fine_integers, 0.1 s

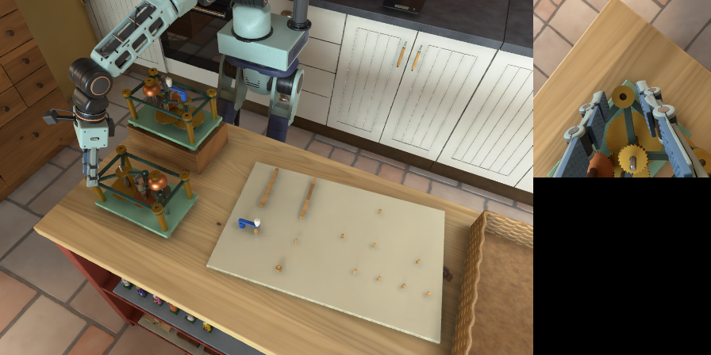R 755 -113 964, 27 -20 -94, -60 -80 0, 38. Base. Camera 1120 558 1703, -58 -26 -77, -42 91 1
75490,-11294,96397,28435,-9485,4954,3810,0,0,0

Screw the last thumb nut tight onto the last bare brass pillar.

75402,-11585,96380,30603,-2794,5365,3810,1,12,1
